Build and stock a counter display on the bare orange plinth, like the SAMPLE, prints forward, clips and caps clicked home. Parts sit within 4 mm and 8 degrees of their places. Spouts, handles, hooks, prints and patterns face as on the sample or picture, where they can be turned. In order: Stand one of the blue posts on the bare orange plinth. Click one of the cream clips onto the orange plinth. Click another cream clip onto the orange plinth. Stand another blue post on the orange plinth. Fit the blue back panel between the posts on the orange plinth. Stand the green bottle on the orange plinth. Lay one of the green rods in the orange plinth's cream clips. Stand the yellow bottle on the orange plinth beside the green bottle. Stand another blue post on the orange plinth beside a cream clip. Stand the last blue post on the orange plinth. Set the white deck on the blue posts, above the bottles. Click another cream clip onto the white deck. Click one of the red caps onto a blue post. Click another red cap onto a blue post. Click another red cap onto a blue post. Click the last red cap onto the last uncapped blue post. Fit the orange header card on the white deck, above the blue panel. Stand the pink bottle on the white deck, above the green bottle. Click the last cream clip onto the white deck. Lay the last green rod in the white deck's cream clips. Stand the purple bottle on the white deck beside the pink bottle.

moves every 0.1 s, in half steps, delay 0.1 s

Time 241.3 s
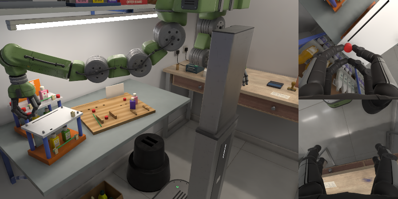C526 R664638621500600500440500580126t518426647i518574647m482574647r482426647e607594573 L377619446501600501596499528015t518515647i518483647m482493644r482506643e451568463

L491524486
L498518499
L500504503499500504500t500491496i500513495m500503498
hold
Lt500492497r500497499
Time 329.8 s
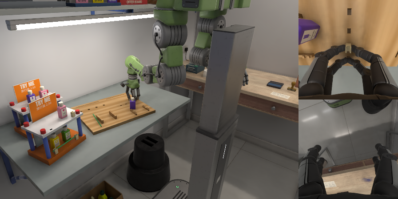C526 R664638622500600500440500580126t518426647i518574647m482574647r482426647e607593573 L480660580500600500439500579006t518511646i518488646m482494645r482504645e512590510

hold
L500480497
L495462494
L483452482
L467450467498498499500
L446446446
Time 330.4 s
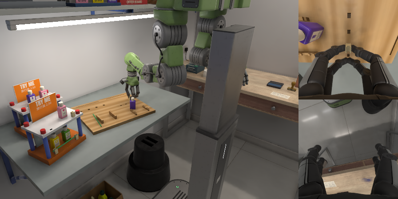C526 R664638622500600500440500580126t518426647i518574647m482574647r482426647e607593573 L477653578500600500439500579006t518511646i518488645m482494645r482504645e511587508

L428446430498498499500
Re500498500 L416448419499496502500e483496469
Re500496500 L413450413e483508472
L413454409499496504500e482504474
L416456409499496504500
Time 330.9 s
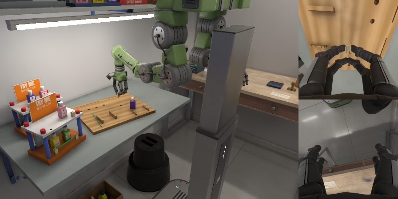C526 R664638621500600500440500580126t518426647i518574647m482574647r482426647e607592573 L457639558500600500437500577006t518511646i518488645m482494645r482504645e507586500

L419458406499496504500
L421458402500496507500
L423458399501496508500
L425458398501496508500
L430458397500496510500
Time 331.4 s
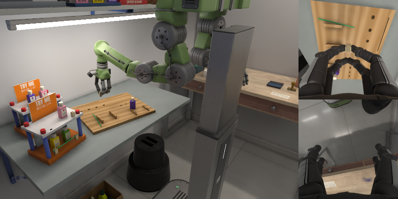C526 R664638622500600500440500580126t518426647i518574647m482574647r482426647e607592573 L436628533494600502434495575006t518511646i518488645m482494645r482504645e503581492

L431456395500494513500
L437454394499494512500
L441450392499494512500
L447450392500494510500
L449450391498494509500
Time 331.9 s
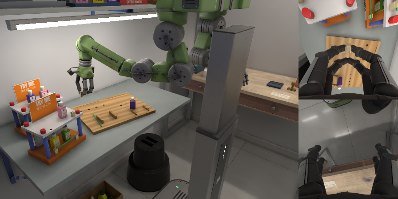C526 R664638621500600500440500580126t518426647i518574647m482574647r482426647e607592573 L418615506485599502431488571006t518511646i518488645m482494645r482504645e498578486

L453450389497492508500
L459452386497492508500
L464462382498488503500
L470472384498486499500
L478490390500484493500
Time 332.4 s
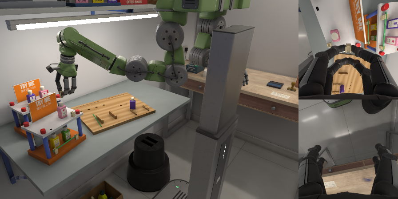C526 R664638621500600500440500580126t518426647i518574647m482574647r482426647e607592573 L407604475480598500426485565006t518511646i518488645m482494645r482504645e489572477

L486508399502482487500
L495528411502482484500
L501544423502482481500
L505558441501484483500
L505564456501486486500
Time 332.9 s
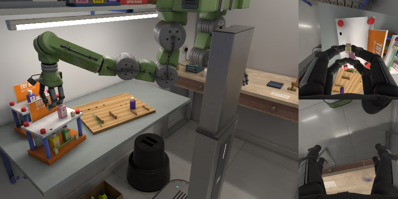C526 R664638621500600500440500580126t518426647i518574647m482574647r482426647e607592573 L405610451494600500415495552006t518511646i518488645m482494645r482504645e480569468

L505562474
L503550490500496497500
L504530498
hold
hold
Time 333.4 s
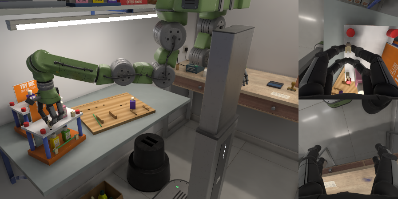C526 R664638621500600500440500580126t518426647i518574647m482574647r482426647e607592573 L405623447500600500412500548006t518511646i518488645m482494645r482504645e478574467

R503500500
hold
hold
L502500501
hold
L502498501
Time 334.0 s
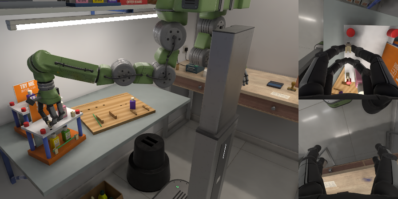C526 R664638621500600500440500580126t518426647i518574647m482574647r482426647e607592573 L405623447500600500412500548006t518511646i518488645m482494645r482504645e479574467

hold
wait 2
R501504498 L501508498502500497500
L500514497505502496500
L500514497
L501510496501500498500
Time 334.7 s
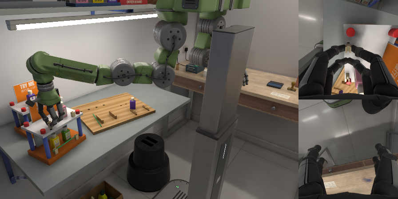C526 R664638621500600500440500580126t518426647i518574647m482574647r482426647e607593573 L405625447502600502413500548006t518511646i518488645m482494645r482504645e477574466

L503510500
L503510500
L503506500
hold
R500500500
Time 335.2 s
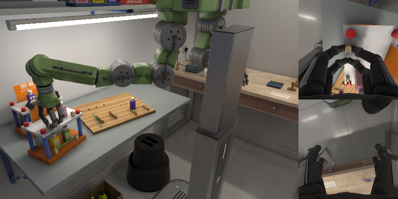C526 R664638621500600500440500580126t518426647i518574647m482574647r482426647e607593573 L405626447502600502412501548006t518511645i518488645m482494645r482504645e477575466

hold
L501506498
L503508500
L503512500501500498500
L503514500
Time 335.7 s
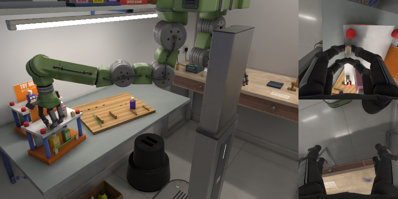C526 R664638621500600500440500580126t518426647i518574647m482574647r482426647e607593573 L405627447502600502412501548006t518510645i518488645m482494645r482504645e477575466

L503516500502500497500
hold
hold
L501510498501500498500
L501504498500500500500
hold
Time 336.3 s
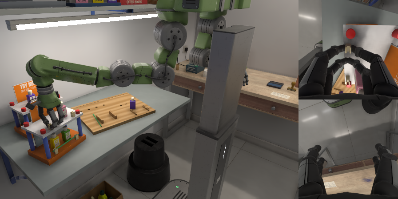C526 R664638621500600500440500580126t518426647i518574647m482574647r482426647e607593573 L405627447502600502412501548006t518511645i518488645m482494645r482504645e477575466

hold
hold
L501500498500500500500
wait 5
Lm500532477r500467476
Lm500531477r500468476
Lt500477487i500533480m500529479r500470478
Lt500489495i500517492m500514492r500486491
Lt500501500i500501500m500497500r500504500
Li500499500m500495501r500505501
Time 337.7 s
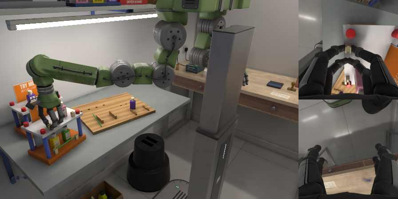C526 R664638621500600500440500580126t518426647i518574647m482574647r482426647e607593573 L405627447502600502412501548007t518511645i518488646m482494645r482504645e477575466

L501500498t500501500i500499500m500494501r500505501
Lt500501500i500498500r500505501
Lt500503500i500497500m500496500r500504500
Lt500507500i500494500m500492500r500510500
Lm500493501r500509501
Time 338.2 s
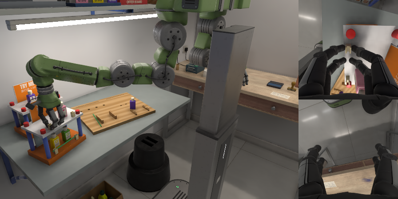C526 R664638621500600500440500580126t518426647i518574647m482574647r482426647e607593573 L405627447502600502412501548014t518515646i518485646m482487645r482511646e477575466

Lt500503501i500498501m500494501
Lt500500501
hold
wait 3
Lm500501500r500499500
L503496500
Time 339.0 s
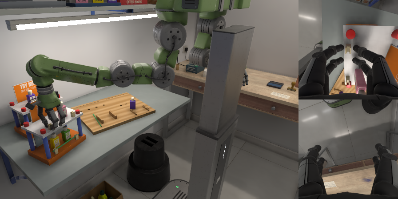C526 R664638621500600500440500580126t518426647i518574647m482574647r482426647e607593573 L405627447502600502412501548021t518519647i518482647m482481646r482519647e477575466

L503494500501500498500
hold
hold
hold
L502490501
L502480501
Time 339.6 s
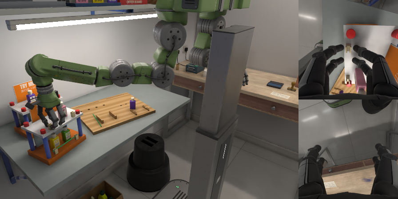C526 R664638621500600500440500580126t518426647i518574647m482574647r482426647e607593573 L405626447503600502412501548021t518519647i518482647m482481646r482518647e477574466

L503474500
L503476500
L503484500
hold
L501498498
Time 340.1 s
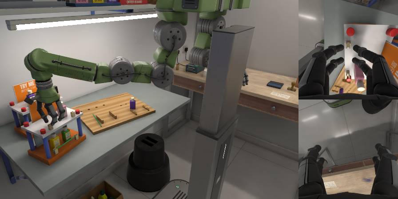C526 R664638621500600500440500580126t518426647i518574647m482574647r482426647e607593573 L405621447503600502412501548021t518519647i518482647m482481646r482518647e477572466

hold
Li500499500r500501500
Lt500508502i500492502m500492503r500508502
Lt500522505i500474505m500474506r500526505
Lt500540503i500459503m500459503r500541503
Lt500543499i500456498m500453498r500546498
Lt500533496i500466495m500466495r500534495
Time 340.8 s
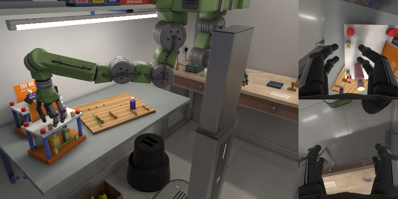C526 R664638621500600500440500580126t518426647i518574647m482574647r482426647e607593573 L405621447503600502412501548079t518548652i518452652m482452652r482548652e477572466

Lt500518495
Lt500508497
hold
hold
L503496502500498503500t500499501
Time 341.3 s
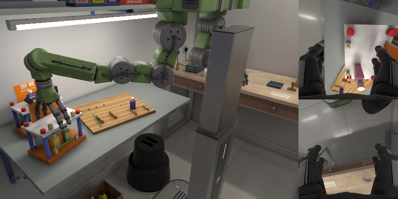C526 R664638621500600500440500580126t518426647i518574647m482574647r482426647e607593573 L405621447503600502412501548126t518574646i518426647m482426647r482573647e477572466

L507482510499490504500t500489501i500506500m500506500r500494500
L513468520498480509500t500487501i500511500m500511500r500488500
L515458529499474512500i500511500
L518456536499472512500t500493499i500510499m500510499r500489499
L520458540499472512500t500495499i500510499m500510499r500489499
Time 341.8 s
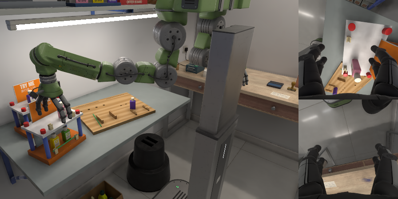C526 R664638621500600500440500580126t518426647i518574647m482574647r482426647e607593573 L407614452495600501406495535108t518561647i518437647m482437647r482562647e483573469

Re500498500 L521464546502474511500t500495499i500510499m500510499r500489499e530518520
Re500496500 L521472549503476510500t500495500i500512500m500511500r500488500e525520519
L518480552502478507500t500494500i500513498m500512499r500487496
L519486555504480505500t500493500i500513494m500513495r500487492
L518494556505484504500t500492500i500513488m500512490r500487486
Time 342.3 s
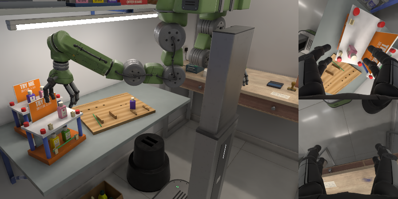C526 R664638621500600500440500580126t518426647i518574647m482574647r482426647e607592573 L412606465485599499402485512082t518553647i518455646m482453646r482544644e491577475

L518502556504486501500t500491498i500512486m500513485r500488487
L518506556504486501500t500491495i500511490m500511489r500489492
L515512556504486501500t500491491i500510495m500511493r500489497
L513516555506488499500t500491489i500510499m500510498r500489500
L510520553504488498500t500489489i500512500m500511500r500488500
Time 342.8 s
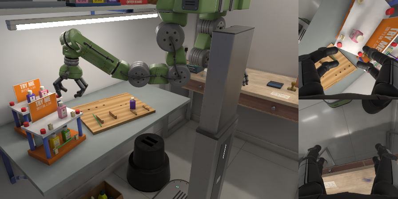C526 R664638621500600500440500580126t518426647i518574647m482574647r482426647e607592573 L416607480483599501401483498050t518538640i518473631m482472631r482526631e495582480

L508524552504488498500t500490493i500511500m500511500r500495500
L507526553504488495500t500491496i500506500m500505500r500494500
L506528552504488495500t500492498i500504499m500505499
L504530551504488495500t500491499
L504532548504488495500t500497499i500502499m500502499r500499499e502506514
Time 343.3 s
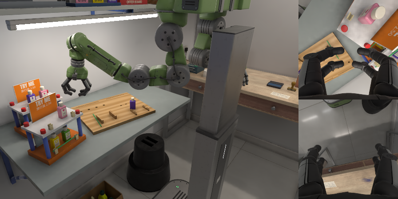C526 R664638621500600500440500580126t518426647i518574647m482574647r482426647e607592573 L418614495486599502402487486024t518524631i518484631m482483631r482516631e495587484

L504534548504486495500t500496498i500508496m500508496r500493496e502502514
L502534547502486497500t500498500i500501500m500501500r500500499e500508513
Re500500500 L503536545501488496500t500495501i500499501r500501501e494518515
L503534545502488494500t500498500i500500501m500501500r500499500
L502536547502488494500t500494497i500508496m500508496r500492496
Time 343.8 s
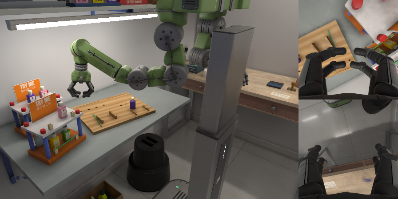C526 R664638621500600500440500580126t518426647i518574647m482574647r482426647e607592572 L419624508491600502404491475015t518517630i518487630m482486630r482514630e494589488

L501536546502488497500t500499500i500501500m500501500r500499500
L503538542502488497500t500499501i500497501m500497502r500503502
L506538542501488496500m500494503r500506503
L506538542501488496500
L506540542500488497500
